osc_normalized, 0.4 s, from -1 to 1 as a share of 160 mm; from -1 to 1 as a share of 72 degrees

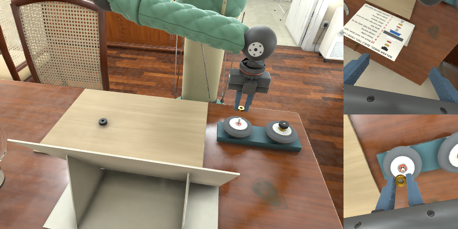R 816 61 128, 0 -1 -100, 11 99 -1, 20. L 934 77 512, 30 -33 -90, 5 94 -33, 110. Camera 1414 -125 578, -77 -5 -64, -7 100 1

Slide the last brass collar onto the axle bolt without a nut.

[0.008, 0.018, 0.000, 0.000, 0.000, 0.000, 0.74, -0.002, -0.002, 0.002, 0.000, 0.000, 0.000, -1.00]
